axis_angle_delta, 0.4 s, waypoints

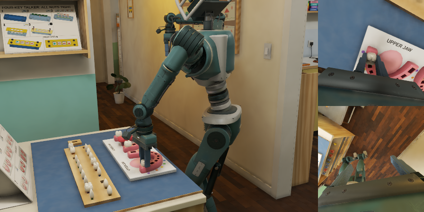R 335 -345 1165, 0 0 -100, 0 -100 0, 110. L 146 517 841, 1 -1 -100, 79 -62 1, 26. Base. Camera -327 1579 1371, 35 -90 -26, -93 -36 -2

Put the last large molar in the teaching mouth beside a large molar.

right position: 0.0 0.0 0.0
left position: 0.1 0.2 2.7; rotation: -0.61 -0.76 0.22 0.1; gripper: 4.3
base: 0.0 0.0 0.0
